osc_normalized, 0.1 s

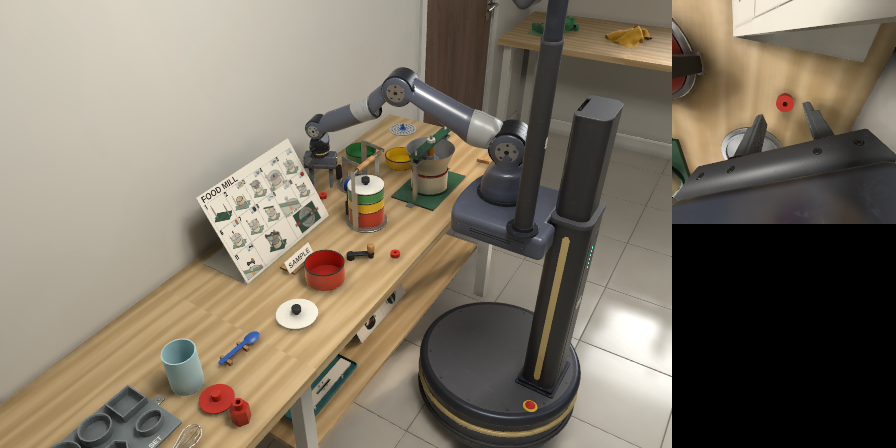R 675 136 64, 0 0 -100, 89 46 0, 54. Base. Camera -469 1530 1182, 50 -64 -59, -81 -58 -5

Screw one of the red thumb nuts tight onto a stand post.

[0.004, 0.003, -0.043, 0.000, 0.000, 0.000, 0.01, 0.000, 0.000, 0.000]
